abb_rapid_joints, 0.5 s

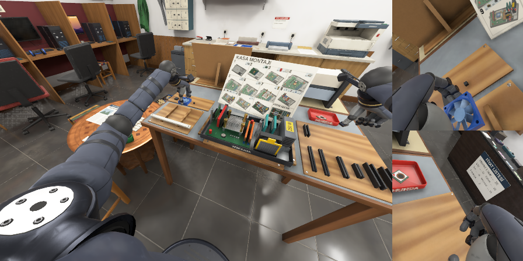R joints 98 24 -95 42 -119 84 -106, 747 -342 921, 0 0 -100, 56 -83 0, 25, tips 17 19 106, 16 75 108, 6 44 74, -10 40 66, -21 39 60. L joints 67 41 -37 66 50 -77 10, 704 390 879, 0 0 -100, -100 -2 0, 52, tips 15 -12 124, 23 -79 125, 6 -79 125, -10 -42 57, -22 -41 51. Torso joints 545. Base. Camera 125 37 1262, 66 32 -68, 44 -90 0
T_ROB_R: MoveAbsJ [98.4,24.2,-94.8,42.2,-119.1,84.1,-105.9], vmax, fine, tool0;
T_ROB_R: g_MoveTo 24.9;
T_ROB_R: Set_thumb [16.7,19.1,106.4];
T_ROB_R: Set_index [16.3,74.6,107.8];
T_ROB_R: Set_middle [6.2,43.6,74.3];
T_ROB_R: Set_ring [-10.1,40.3,65.9];
T_ROB_R: Set_little [-21.4,38.8,59.6];
T_ROB_L: MoveAbsJ [66.6,41.1,-36.9,66.2,49.7,-77.5,10.0], vmax, fine, tool0;
T_ROB_L: g_MoveTo 51.7;
T_ROB_L: Set_thumb [14.8,-12.5,124.3];
T_ROB_L: Set_index [23.5,-79.1,125.3];
T_ROB_L: Set_middle [6.4,-79.3,125.3];
T_ROB_L: Set_ring [-9.9,-41.9,56.5];
T_ROB_L: Set_little [-21.8,-41.5,51.2];
Set_torso [545.0];
Set_base [0.0,0.0,0.0];

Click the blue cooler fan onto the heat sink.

T_ROB_R: g_MoveTo 25.4;
T_ROB_R: Set_thumb [16.8,19.0,106.4];
T_ROB_R: Set_index [16.2,75.1,107.8];
T_ROB_R: Set_middle [6.2,43.6,73.9];
T_ROB_R: Set_ring [-10.2,40.6,65.3];
T_ROB_R: Set_little [-21.1,38.8,59.7];
T_ROB_L: MoveAbsJ [71.2,34.5,-39.2,77.0,45.1,-89.2,23.3], vmax, fine, tool0;
T_ROB_L: g_MoveTo 37.0;
T_ROB_L: Set_thumb [17.3,-49.1,115.3];
T_ROB_L: Set_index [21.6,-59.4,121.4];
T_ROB_L: Set_middle [6.0,-60.5,120.2];
T_ROB_L: Set_ring [-10.7,-42.7,55.8];
T_ROB_L: Set_little [-21.4,-41.3,51.3];
